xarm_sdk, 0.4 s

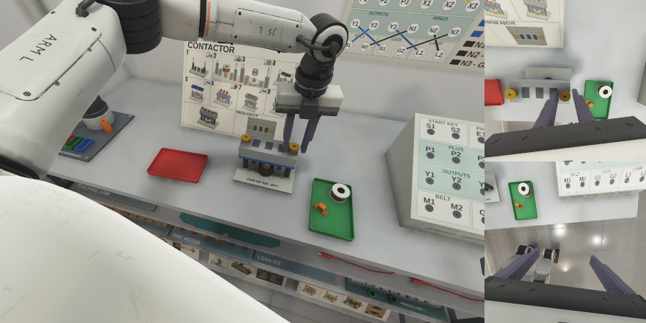R 350 -267 254, 0 0 -100, 0 -100 0, 128. L 544 109 142, 0 0 -100, 40 -92 0, 37. Base. Head 29 49. Camera 138 38 532, 57 32 -76, 49 -87 0
right.set_servo_cartesian([349.7, -266.8, 254.3, -180.0, 0.0, 0.0])
right.set_gripper_position(850)
left.set_servo_cartesian([544.1, 109.1, 142.0, 179.9, -0.2, 23.3])
left.set_gripper_position(244)
base.move(0.0, 0.0, 0.0)
head.move(29.4, 49.3)

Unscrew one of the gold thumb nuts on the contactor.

left.set_servo_cartesian([543.8, 109.5, 141.7, 180.0, -0.1, -29.1])
base.move(-0.2, -0.1, 0.0)
head.move(29.3, 49.2)
